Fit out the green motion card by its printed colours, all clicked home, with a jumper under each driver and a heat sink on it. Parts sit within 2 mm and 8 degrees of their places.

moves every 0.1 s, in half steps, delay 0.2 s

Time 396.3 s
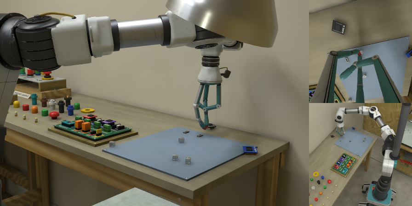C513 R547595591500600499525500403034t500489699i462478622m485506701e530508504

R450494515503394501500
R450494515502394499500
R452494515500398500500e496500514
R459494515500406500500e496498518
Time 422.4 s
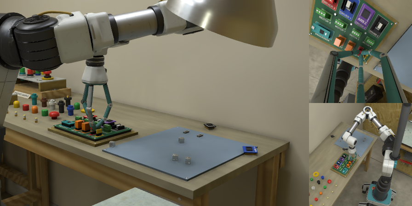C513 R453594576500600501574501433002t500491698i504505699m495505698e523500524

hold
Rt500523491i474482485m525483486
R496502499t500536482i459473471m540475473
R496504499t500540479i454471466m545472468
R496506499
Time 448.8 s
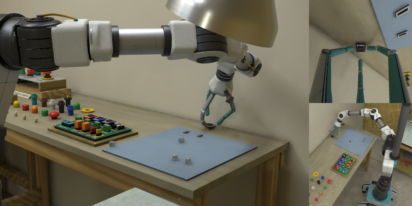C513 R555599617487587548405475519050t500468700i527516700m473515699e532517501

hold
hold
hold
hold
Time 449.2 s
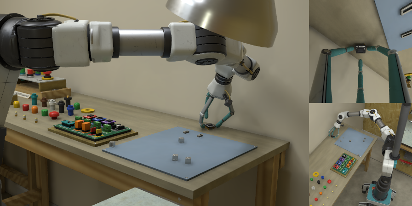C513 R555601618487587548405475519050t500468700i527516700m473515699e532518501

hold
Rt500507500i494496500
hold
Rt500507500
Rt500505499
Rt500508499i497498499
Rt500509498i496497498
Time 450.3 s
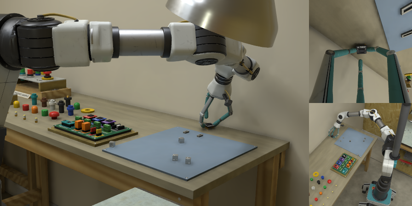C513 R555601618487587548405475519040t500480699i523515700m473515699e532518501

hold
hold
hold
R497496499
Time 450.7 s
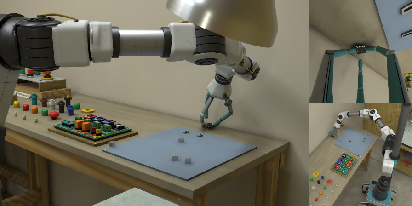C513 R555601618487587548405475519041t500477699i524512700m473515699e532518501

R497492499
R497484499
R496476499
R495472498
R497472497
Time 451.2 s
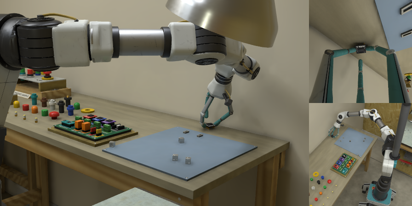C513 R555600618487587548405475519041t500477699i524512700m473515699e532517501

R497478497
R497486499
hold
hold
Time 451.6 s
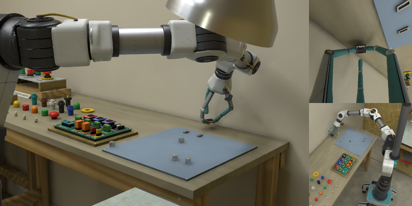C513 R555596618487587548405475519041t500477699i524512700m473515699e532516501

hold
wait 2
R496486499
R495474498500498500500
R496468495501496497500
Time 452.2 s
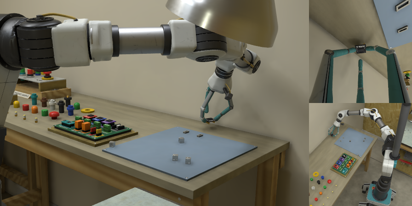C513 R555595618487587548405475519041t500477699i524512700m473515699e532515501

R493472487502490493500
R486482473503474484500
R476490457505456473500
R469494441507438459500e504492435
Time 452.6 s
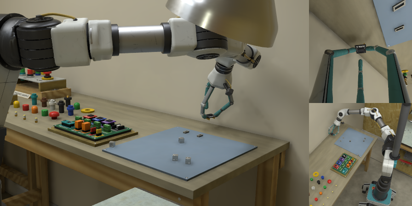C513 R554591616488587548403479513041t500477699i524512700m473515699e532514498

R464496428509424448500
R459496421508416444500
R459498419505412443500
R458498424503412444500
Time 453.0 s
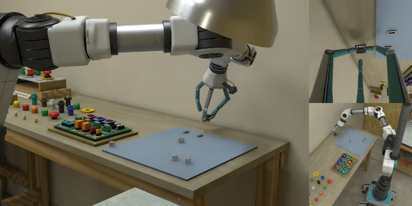C513 R549591605492587548405508470041t500477699i524512700m473515699e533512484

R457496426503410442500
R454496431501410442500
R451496434499410443500
R451498441497410444500
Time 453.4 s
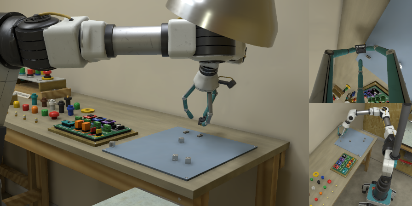C513 R542591591498588547443538427041t500477699i524512700m473515699e531514469

R451496445497410444500
R449496452495410444500
R446496455493410445500
R445498464491410446500
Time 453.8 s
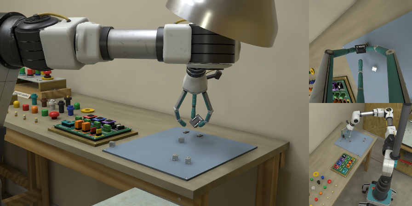C513 R534591581504589546505546411041t500477699i524512700m473515699e529517459

R444498469491410446500
R441498476489410445500
R438496482487412445500
R437498489485412446500
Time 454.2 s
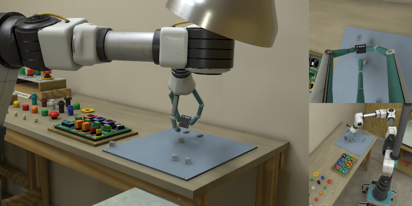C513 R525591576509589545565529430041t500477699i524512700m473515699e528518455

R437498495485410446500
R435498502483410447500
R431498508481410447500
R429498515479412448500
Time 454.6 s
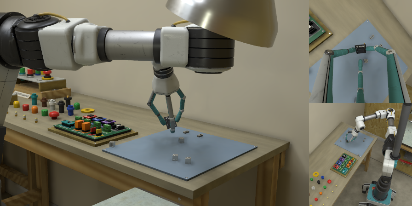C513 R514591574515589544597496475041t500477699i524512700m473515699e529517459

R428498519479412448500
R426496526478410449500
R425496529477410447500
R423496534475412447500
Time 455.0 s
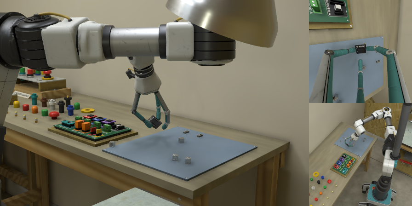C513 R502591577521588542588465531041t500477699i524512700m473515699e532514472

R422498538473412448500
R421498541471412449500
R422498543469414449500
R424498544471418453500e445382645
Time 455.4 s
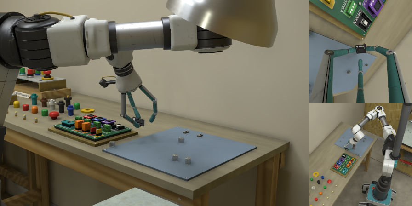C513 R489591584527588540543452576041t500477699i524512700m473515699e532508495

R430498542472424457500e435378633
R444494535476436462500
R456498524479452471500
R474500516488470483500
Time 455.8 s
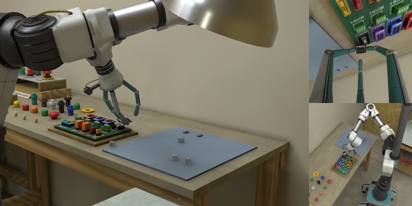C513 R477591592532586539490462592041t500477699i525512700m473515699e522491520

R486502507493484492500
R492504501
R496506499
R496506499
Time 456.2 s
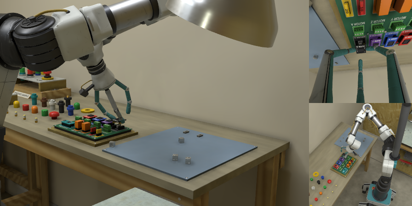C513 R474591594533586538474469592041t500477699i525512700m473515699e518489526

hold
hold
hold
hold
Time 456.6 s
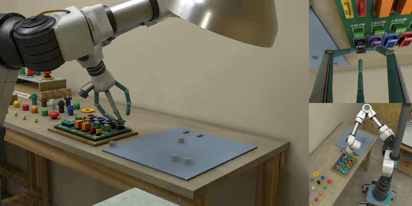C513 R474592594533586538474469592041t500477699i525512700m473515699e518489527

hold
hold
R497498499
hold
R497500499
R497502499500498500500
R497504499
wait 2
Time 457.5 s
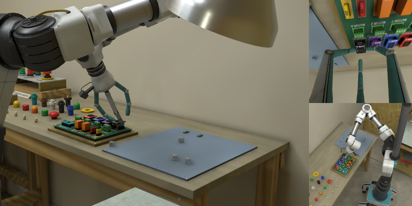C513 R474593594533586539473469591041t500477699i525512700m473515699e518490527

R497500499
hold
hold
hold
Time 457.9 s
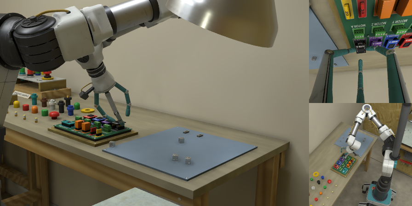C513 R474593594533586539473469591041t500477699i525512700m473515699e518490527

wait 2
R498496501
hold
R498494501
R497492499
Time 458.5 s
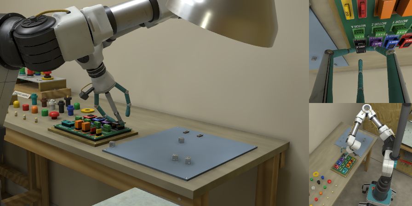C513 R474593594533586539473469591041t500477699i525512700m473515699e518490527

R497492499
hold
hold
hold
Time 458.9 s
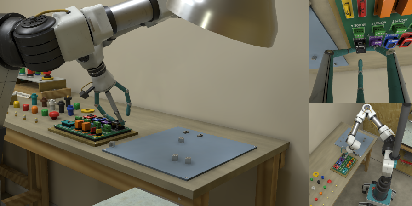C513 R474592594533586539473469591041t500477699i525512700m473515699e519490526

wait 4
R498498501
R498500501
R498502501
R498502501
R498502501
hold
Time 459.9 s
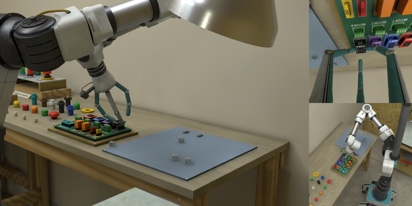C513 R474593594533586539473469591041t500477699i525512700m473515699e519490526

hold
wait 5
Rt500501500i498500500
Rt500501500i500500501
Rt500499500i501500500m499501500
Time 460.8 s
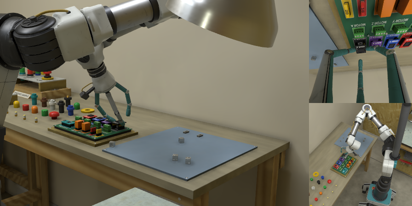C513 R474593594533586539473469591042t500477699i524512700m473515699e519490527

Rt500498500i502500500m498501500
R497496499t500498500i502500499m497502500
R497492499t500497500i503501500m497502500
R497486499t500497500i503502500m498501500
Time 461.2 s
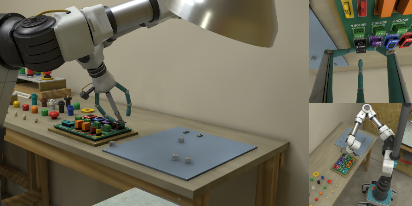C513 R474593594533586539473469591045t500475700i526513700m472516699e519490527

R497482499t500495500i501502500m500499500
R497482499501504502500m502499500
R497484499498510507500m503498500
R496484501497526520500
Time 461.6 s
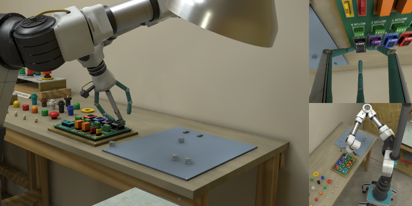C513 R474591594533586539473469591052t500470700i528515700m470517699e519489525

R497486503492544532500
R497490503488564544500e520520474
R499496503482578551500i499501500
R498498505479586550500
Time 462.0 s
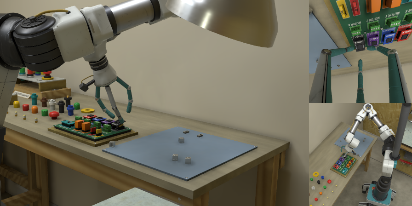C513 R474589594527591530495470595051t500468700i528515700m472516699e521491523

R497502503476584545500
R497502503478570533500
R498502501481554524500
R498500501488534515500
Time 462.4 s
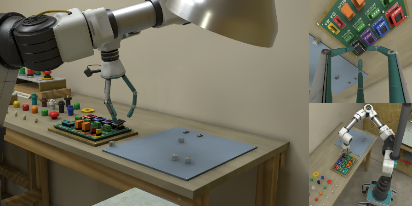C513 R473590593508599508550489586050t500468700i527516700m472515699e523496522

R496498501494518506500
hold
R497498499500502500500
hold
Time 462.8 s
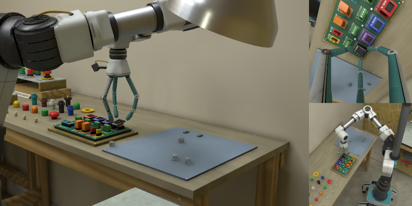C513 R472590593500600500567500574050t500468700i527516700m472516699e523498523

hold
hold
R496498499
hold
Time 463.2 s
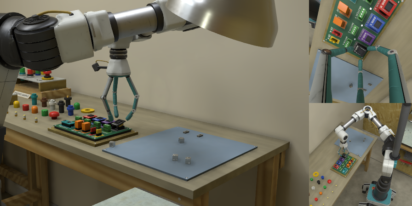C513 R472590593500600500567500574050t500468700i527516700m472516699e523498523

hold
Rt500506500i494496500m505498500
Rt500512500i489494500m510495500
Rt500512500i489494500m510494500
Rt500506500i494497499m504497500
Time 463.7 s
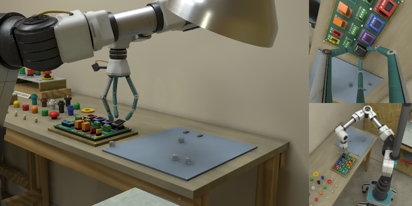C513 R472591593500600500567500574038t500475700i522513700m477513699e523498523

hold
Rt500507498i491495497m508496498
Rt500501500i500499500m502499500
Rt500504499i496497499m505498499
Rt500497501i504502502m498501501
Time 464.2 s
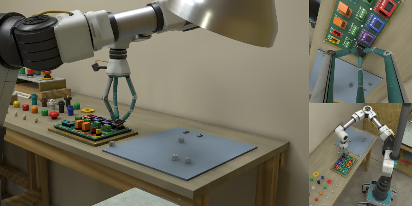C513 R472591593500600500567500574016t500485699i511507698m486508699e523498523

Ri503502501
hold
R497500499
R497504499
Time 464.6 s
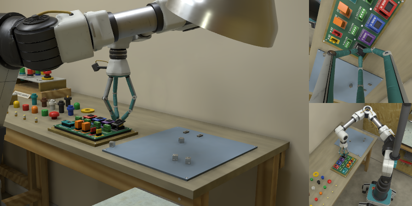C513 R472591593500600500567500574022t500483700i515509700m485509699e523498523

R497510499
R497514499e501506502
R497518499e501506502
R497518499e501508502
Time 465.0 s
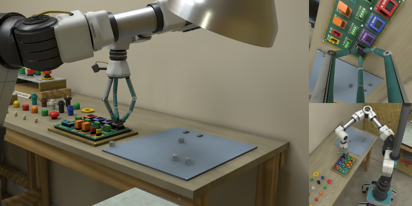C513 R472592593500600500567500574022t500483700i515509700m485509699e523499523

R497518499e501508502
R497522499
R498524501
Rm501500501
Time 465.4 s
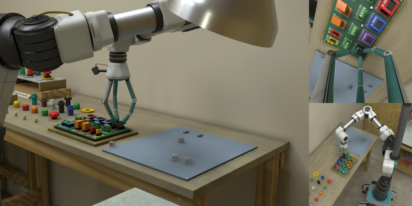C513 R472594593500600501567499574022t500483699i515509699m484508699e523499524

R500522500t500501499i499499500m501500500
Rt500507498i492495498m509495498
R497516499t500514496i483490494m517491494
Rt500522492i474485488m527485488
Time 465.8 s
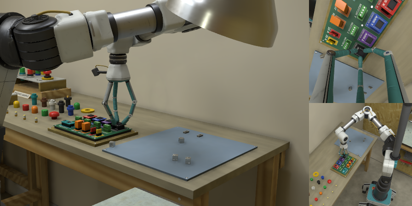C513 R472595593500600501567499574020t500484698i514508698m485508698e523499524

Rt500513495i479489491m522489491
Rt500507498i483492494m519491494
Rt500503499i489495496m513495496
Rt500501500i490496497m512495497
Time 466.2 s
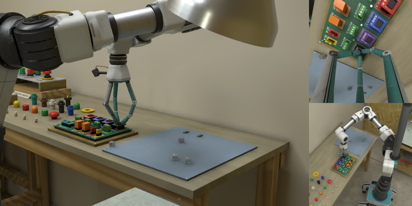C513 R472595594501600501567499574009t500493696i511505697m487505697e523500524

R496508495t500496502i496499500m506499500
R496504495t500490503i503503502m499503502
R496500495t500488504i506505503m496504503
R495492493498498501500t500487503i507505502m495505502
R496486489498496501500t500491502i507505502m495504502
R496474472500490500500m496503501
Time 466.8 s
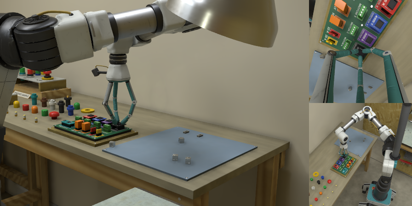C513 R472595593500600500567500574021t500483699i515508699m485508699e523499524

R496462446500482500500t500501500i500501500m499500500
R495466415500470500500t500503500i498499500m501499500
R495482389500460500500
R494502375500456500500e530512400
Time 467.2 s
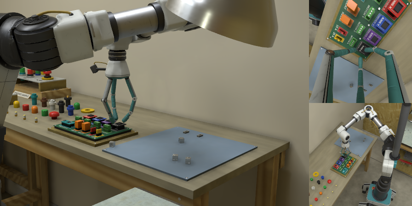C513 R472590585500600500559500581028t500479700i518511700m482510700e525498516

R492514376498456501500
R493520390498460501500
R493522413497468499500
R496518440497476499500
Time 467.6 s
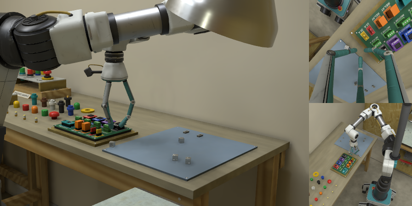C513 R471591563500600501535499594026t500481700i517510700m483510700e530501500

R496512465
R496504482498494501500
hold
hold
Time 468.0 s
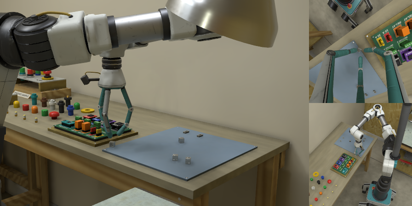C513 R471594555500600500525500597026t500481700i517510700m483510700e531503494

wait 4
R497504499
R499510498
R499520498
R499528498
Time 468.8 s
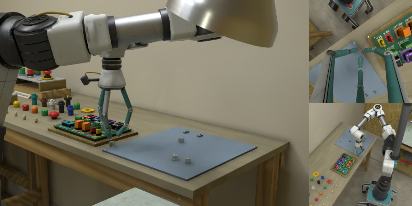C513 R470595555500600500525500597026t500481700i517510700m483510700e531504494

R497530499
R496526499e501506502
R497516499
R497508499
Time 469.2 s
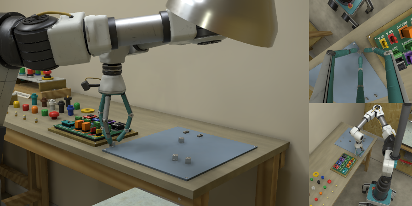C513 R471600555500600500525500597026t500481700i517510700m483510700e531506495

hold
hold
hold
hold
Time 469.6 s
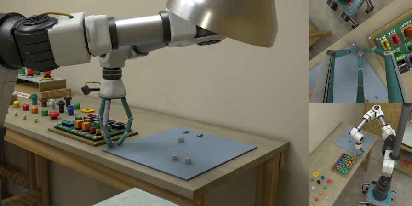C513 R471601555500600500525500597026t500481700i517510700m483510700e531505495

hold
Rt500506500i495497500m505497500
hold
Rt500506500i495497500m505497500
Rt500502499i498498499m502499499
Rt500506498i493495497m507496497
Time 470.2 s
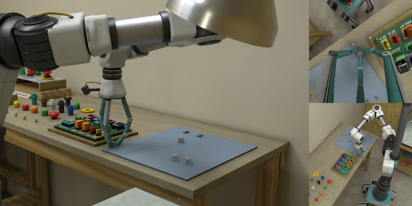C513 R471601555500600500525500597016t500486700i513508700m487507700e531505495

hold
Rt500506498i492496497m508496497
hold
Rt500502499i491498497
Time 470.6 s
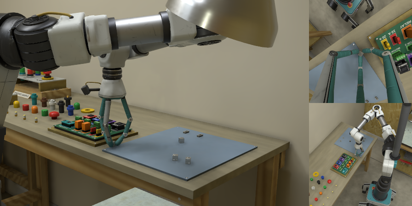C513 R471601555500600500525500597012t500490699i512506699m488506699e531505495

Rm508497498
Ri491499498m508498498
Ri492499498
Rt500501500i492499498
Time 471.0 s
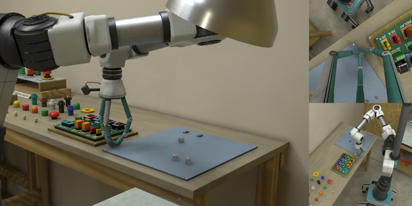C513 R471601555500600500525500597011t500490698i512506699m488506699e531505495

R496494499m508499498
R496484499
R496474501i491499498
R498466501m509499497
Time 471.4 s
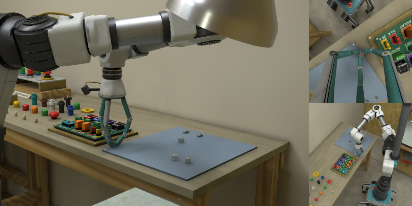C513 R471601555500600500525500597012t500490699i512506699m488506699e531505495

R497466499i491499497
R497470499t500502499i493496497m507497497
R497480499m507497498
R498488501
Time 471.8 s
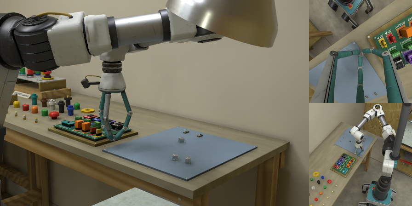C513 R471595555500600500525500597011t500491698i512506699m488505699e531504493

hold
hold
hold
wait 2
R498498505502504499500
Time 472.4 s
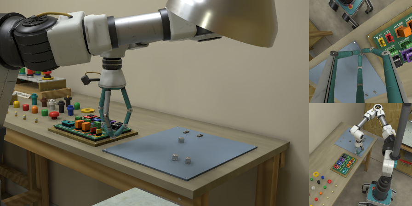C513 R471594555500600500525500597009t500492698i512504699m488504699e531503493

R497496516502506499500
R498494541500516500500
R499492570500526500500
R502490601500538500500e482482576
R505488621500544500500e476480589
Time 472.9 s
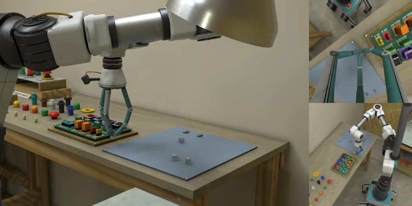C513 R471593559500600500531500595009t500492698i512504699m488504699e530502499

R503488628502548499500e474482590
R503488622502546499500e471490585
R502490601502538499500
R501492576502528499500
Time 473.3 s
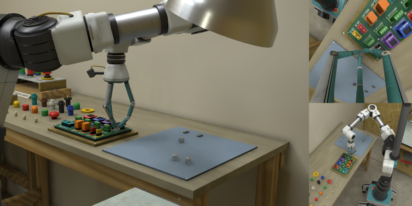C513 R472592580500600500555500583009t500492698i512504699m488504699e526499516

R500496549502518499500
R500498525502510499500
R499502509
R498506501
